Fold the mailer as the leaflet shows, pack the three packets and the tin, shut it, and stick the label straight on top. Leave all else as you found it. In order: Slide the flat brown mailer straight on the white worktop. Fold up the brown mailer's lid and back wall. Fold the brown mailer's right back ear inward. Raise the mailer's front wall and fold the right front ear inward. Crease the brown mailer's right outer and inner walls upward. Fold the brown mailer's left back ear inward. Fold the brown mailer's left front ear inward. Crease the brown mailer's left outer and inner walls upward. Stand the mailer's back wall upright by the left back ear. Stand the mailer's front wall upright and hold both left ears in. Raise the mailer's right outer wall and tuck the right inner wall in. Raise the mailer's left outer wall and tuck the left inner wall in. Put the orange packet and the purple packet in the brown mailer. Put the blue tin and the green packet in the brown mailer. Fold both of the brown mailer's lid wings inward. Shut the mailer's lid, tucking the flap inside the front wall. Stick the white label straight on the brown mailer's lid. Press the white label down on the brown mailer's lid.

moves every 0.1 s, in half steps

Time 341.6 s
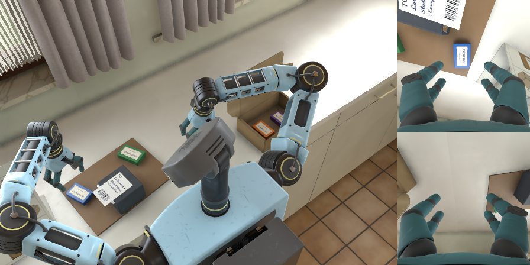C549 R490728447485597521418500443081t519451631i519548631m481548631r481452631e574678448 L381743415500600500450500414071t519543631i519456631m481456631r481544631e388681338

L501498498
hold
hold
L503544503
L503590505
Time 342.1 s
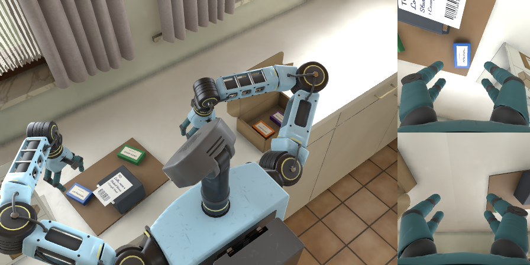C549 R490728447485597521418500443081t519451631i519548631m481548631r481452631e574678448 L381744415500600500450500413071t519543631i519456631m481456631r481544631e388682338

L503624505
L503632505500500500500
L502618501
L504592499
L503556497
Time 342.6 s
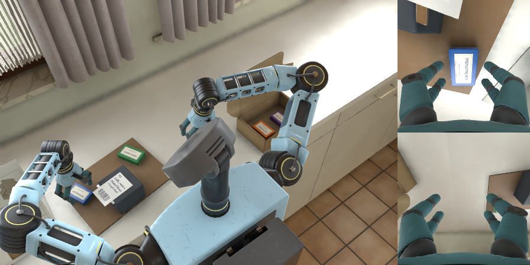C549 R490728447485597521418500443081t519451631i519548631m481548631r481452631e574678448 L381768416500600500450500413071t519543631i519456631m481456631r481544631e387691343

hold
hold
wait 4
L502498499
hold
hold
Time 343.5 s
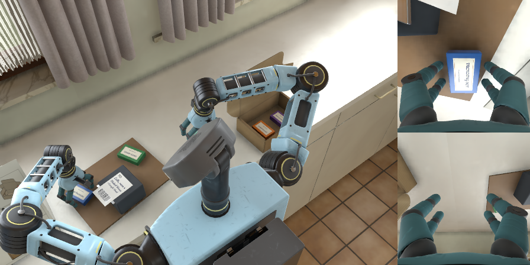C549 R490728447485597521418500443081t519451631i519548631m481548631r481452631e574678448 L381772416500600500450500413071t519543631i519456631m481456631r481544631e386692343

Lt500495500i500505500m500505500r500495500
L502500499
Lt500495500i500505500m500505500
Lt500495500i500505500m500505500r500495500
Lt500495500i500505500m500505500r500495500
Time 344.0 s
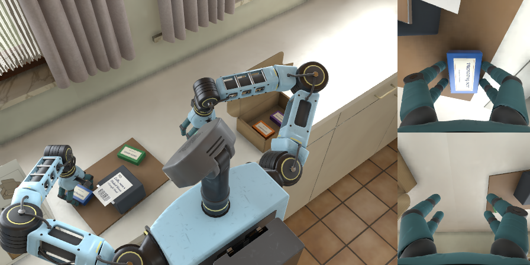C549 R490728447485597521418500443081t519451631i519548631m481548631r481452631e574678448 L381772416500600500450500413059t519537631i519462631m481462631r481538631e386692343

Lt500495500i500505500m500505500r500495500
L501498498t500495500i500505500m500505500r500495500
Lt500501500i500505500m500505500r500495500
Lt500499500i500501500m500501500r500499500
Lt500494499i500509499m500509499r500491499
Lt500486497i500518496m500518496r500482496
Lt500483497i500525494m500525494r500475494
L501492498t500484497
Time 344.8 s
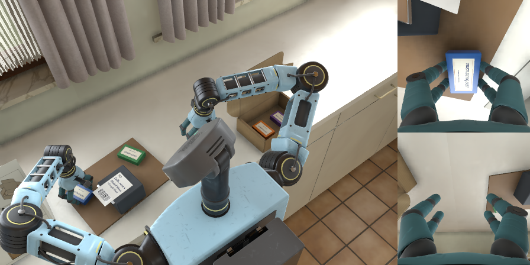C549 R490728447485597521418500443081t519451631i519548631m481548631r481452631e574678448 L381772416500600500450500413050t519532630i519467631m481467631r481533631e386692343

L501482498
L502458499
L502426499e507468494
L502400499
L501384498
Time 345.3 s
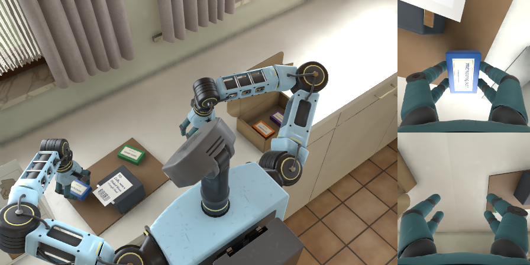C549 R490728447485597521418500443081t519451631i519548631m481548631r481452631e574678448 L381762416500600500450500413049t519532631i519467631m481467631r481532631e387688342

L501378498
L503376497
L503396497
L503434497
L501468498
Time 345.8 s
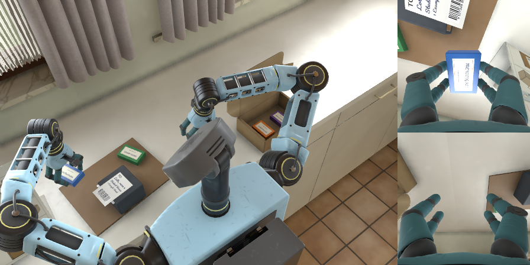C549 R490728447485597521418500443081t519451631i519548631m481548631r481452631e574678448 L381740416500600501450501413049t519532631i519467631m481467631r481532631e389681339

hold
hold
hold
Rt500501500i500499500m500499500r500502500 L539488482500512500500
Rt500505501i500493501m500493501r500508501 L575476464500522500500
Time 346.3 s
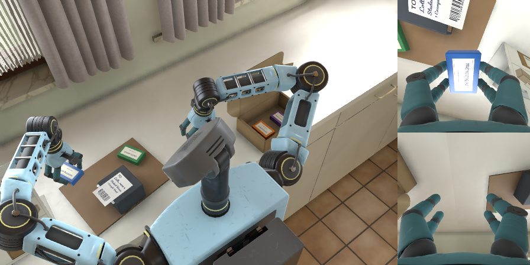C549 R490728447485597521418500443081t519451631i519548631m481548631r481452631e574678448 L383739416500600500449500414049t519532631i519467631m481467631r481532631e389680339

Rt500504500i500497500m500497500r500503500 L605466450500530500500
R496500499500498500500t500506500i500491500m500491500r500510500 L615464443500534500500e504478458
R458508505497492497500t500499500i500500499m500500499r500499500 L619464442498536501500e507478463
R414518512494484493500t500499500 L617464443498536499500e508478469
R380526517491476490500 L615466443498536499500
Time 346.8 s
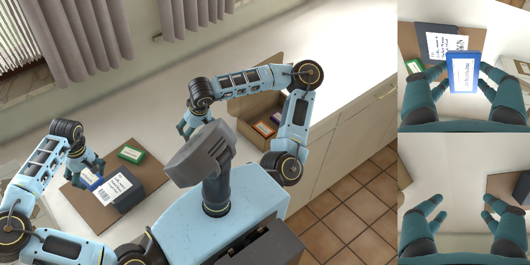C549 R485729448486597519420500440072t519455631i519543631m481543631r481457631e567677449 L405732405499600501431500428049t519532631i519467631m481467631r481532631e390676330

R364530519491472490500i500502500m500502500 L610468445498534499500
R360532518491472490500 L580478459498526499500
R361532515492472492500 L547486473
R361530515492472492500
R360530518492472492500
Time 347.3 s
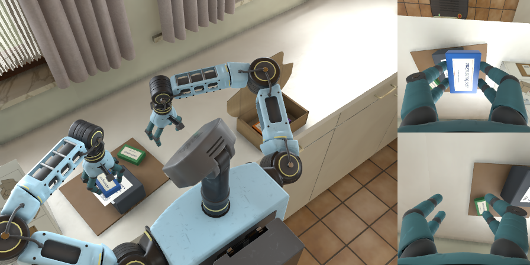C549 R457735452492599510433502426074t519455631i519545631m481545631r481456631e538677452 L419728398499600500420499440049t519532631i519467631m481467631r481532631e391674328

R360532518492472492500
R362532517492472492500
R377528513492474494500 L504498499501500498500
R393524511495478495500 L504498499
R409520509495482495500
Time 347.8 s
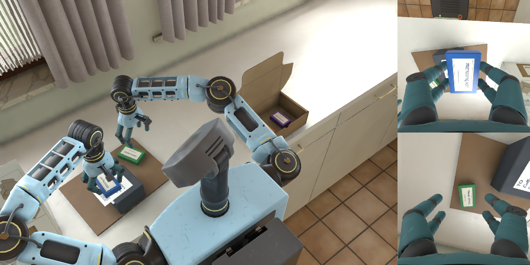C549 R430741456499600501448501415074t519455631i519545631m481545631r481456631e507687442 L419728398500600500420500440049t519532631i519467631m481467631r481532631e391674327

R437514504497486497500
R467508500
hold
R500500500
hold
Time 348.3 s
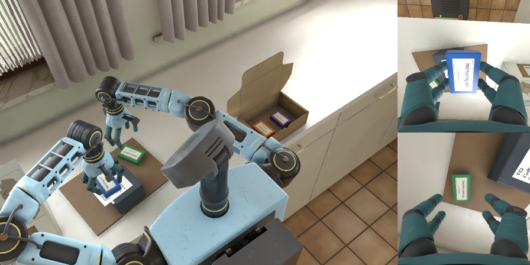C549 R422743457501600500453500412074t519455631i519545631m481545631r481456631e494694431 L419728398500600500420501440049t519532631i519467631m481467631r481532631e391674327

hold
hold
R506544500
R512590505
R514624507
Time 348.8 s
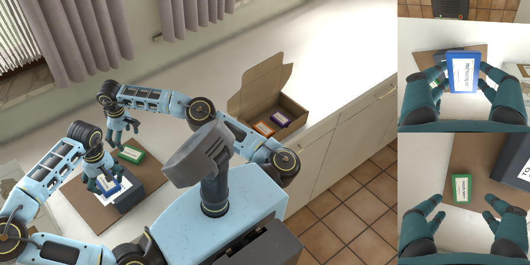C549 R422749457501600500453501412074t519455631i519545631m481545631r481456631e495696433 L419728398501600500420501440049t519532631i519467631m481467631r481532631e391674327

R514632505
R509616502
R506590498
R505554497
R505526497
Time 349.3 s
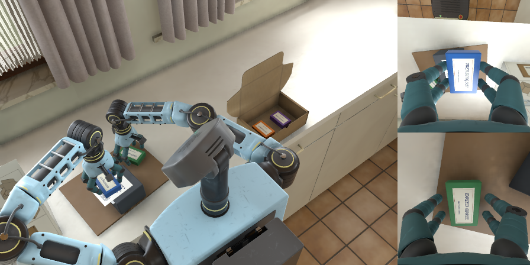C549 R423770458501600500453500412074t519455631i519545631m481545631r481456631e496705436 L419728398500600500420501440049t519532631i519467631m481467631r481532631e391674327

hold
hold
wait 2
R504498499
Rt500504500i500494500m500495500r500505500
hold
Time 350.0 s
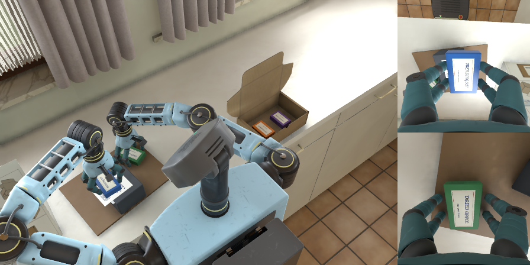C549 R423772458500600500453500412072t519455631i519544631m481544631r481456631e496706436 L419728398500600500420501440049t519532631i519467631m481467631r481532631e391674327

Rt500505500m500495500
Rt500505500i500495500m500495500r500505500
Rt500505500i500495500m500495500r500505500
Rt500505500i500495500m500495500r500505500
Rt500505500i500495500m500495500r500505500
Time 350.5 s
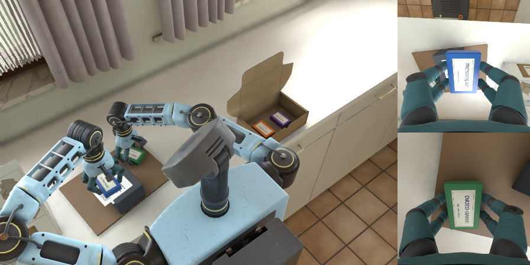C549 R423772458500600500453500412056t519464631i519536631m481537631r481464631e496706436 L419728398500600500420501440049t519532631i519467631m481467631r481532631e391674327

Rt500505500i500495500m500495500r500505500
Rt500502500i500496500m500496500r500504500
Rt500508498i500487498m500487498r500513498
Rt500514497i500478495m500478495r500521495
Rt500516496i500475494m500475494r500524494
Rt500515497
R504488499
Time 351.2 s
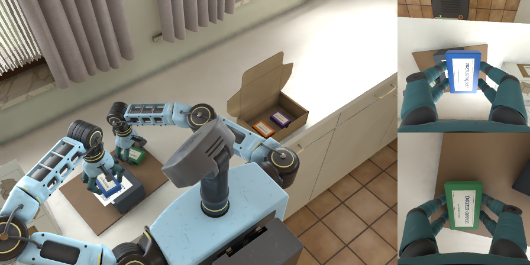C549 R423772458500600500453500412051t519467630i519534631m481534631r481467631e496706436 L419728398500600500420501440049t519532631i519467631m481467631r481532631e391674327

R504472499
R504440499
R506412498
R506390498
R506382498
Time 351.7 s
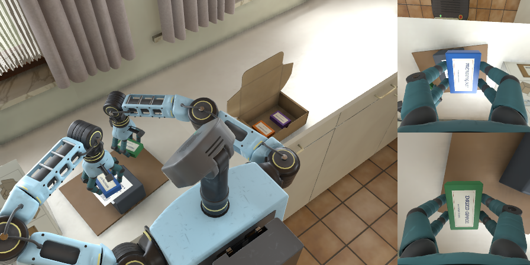C549 R423757458500600500453500412051t519467630i519534631m481534631r481467631e497700436 L419728398500600500420501440049t519532631i519467631m481467631r481532631e391674327

R505378497
R505384497
R505416497
R506454498
hold
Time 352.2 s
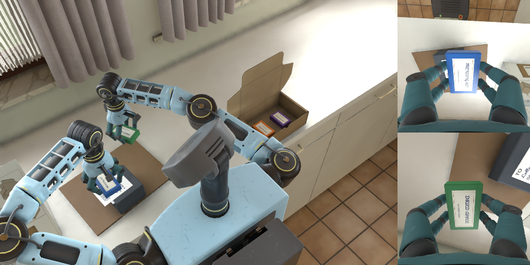C549 R423739458500600500453500412051t519467630i519534631m481534631r481467631e495692432 L419728398500600500420501440049t519532631i519467631m481467631r481532631e391674327

hold
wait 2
R505498497
R510496497
R536492495500506500500
R567488489501512502500
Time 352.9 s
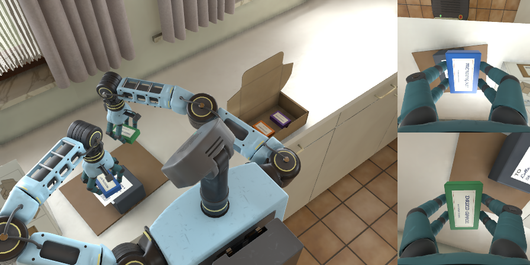C549 R424739458501600500452500412051t519467630i519534631m481534631r481467631e497691434 L419728398501600500420501440049t519532631i519467631m481467631r481532631e391674327

R599482485501518502500e617444585
R623478479498522501500
R636476475498524499500
R640476474498526499500
R638474475498526499500
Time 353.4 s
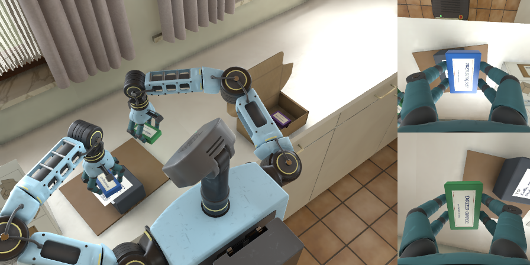C549 R446735454499600501440500420051t519467630i519534631m481534631r481467631e523680449 L419728398501600500420501440049t519532631i519467631m481467631r481532631e391674327

R639474476498526499500
R639474476498526499500
R639476476497528497500 L502498499499500502500
R638476475497528497500
R638476475497528497500
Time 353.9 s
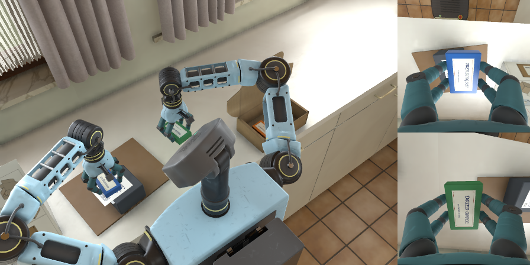C549 R474730450499600501426500433051t519467630i519534631m481534631r481467631e551677453 L419728398500600500420500440049t519532631i519467631m481467631r481532631e391674327

R618480478499522498500
R579486486499514498500
hold
hold
L499500498
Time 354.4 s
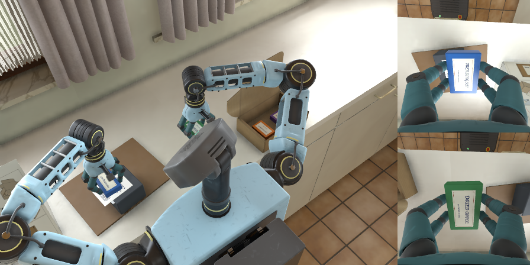C549 R489728447499600501420500440051t519467630i519534631m481534631r481467631e565678451 L420728398500600500420499440049t519532631i519467631m481467631r481532631e391674328

hold
R503498497499500498500
R503498497
B497500500
B487500500
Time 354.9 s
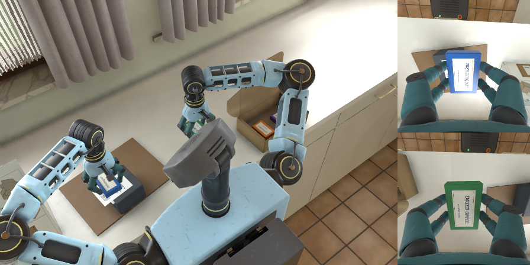C549 R489728447500600500420500440051t519467630i519534631m481534631r481467631e565678451 L420728398500600500420499440049t519532631i519467631m481467631r481532631e391674327

B472500500
L508496490502500499500 B458499501
B449499501
L508494490 B445499501
B446500500
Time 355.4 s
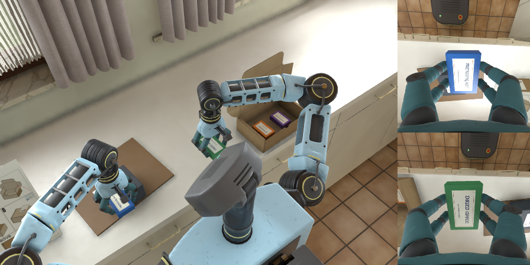C549 R503727427500600500420500440051t519467630i519534631m481534631r481467631e579678432 L434727378500600500420500440049t519532631i519467631m481467631r481532631e404674308

B453500500
B464499500
B479499501
B493499500
B500495500
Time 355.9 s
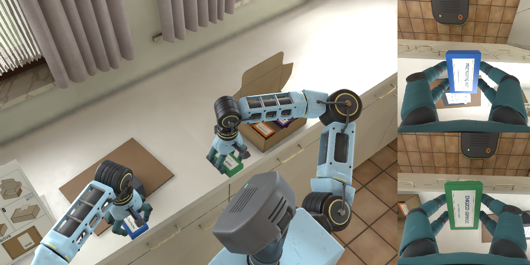C549 R512727414500600501420500440051t519467630i519534631m481534631r481467631e587678419 L443727365500600500420500440049t519532631i519467631m481467631r481532631e414674295

B501487500
B501479500
B501471500
B500464500
B500458500
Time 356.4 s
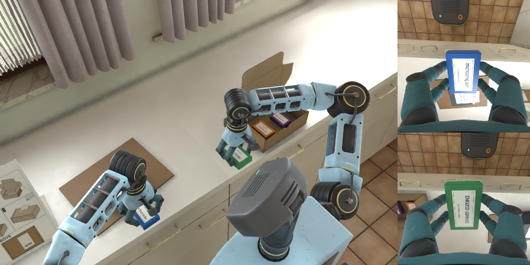C549 R522728422500600500420501440051t519467630i519534631m481534631r481467631e598678426 L452727373500600500420500440049t519532631i519467631m481467631r481532631e424674302

B500452500
B501447500
B501443500
B501439500
B501436500
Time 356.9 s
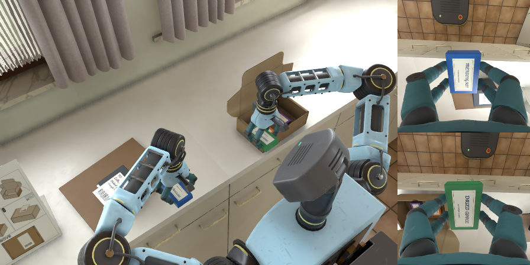C549 R546728440501600500420501440051t519467630i519534631m481534631r481467631e622678444 L476728390500600500420500440049t519532631i519467631m481467631r481532631e448674319

B501434500
B501433500
B501433500
B501434500
B501435501
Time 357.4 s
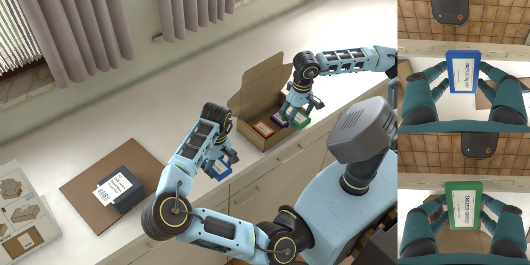C549 R576728461500600500420500440051t519467630i519534631m481534631r481467631e652678465 L507728412500600500420500440049t519532631i519467631m481467631r481532631e478674341

B501438501
B500441500
Lt500486497m500524493 B500446499
B501451500
B501456500
